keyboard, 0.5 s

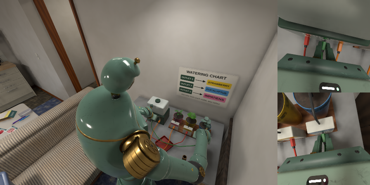R 399 897 572, 28 86 43, 84 0 -55, 14. L 55 895 805, 27 88 40, 83 0 -56, 13. Base. Camera 954, -5 58 81, 100 9 0

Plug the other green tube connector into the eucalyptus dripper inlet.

R> d1 f1 x14 L> f1 k1 j1 x13
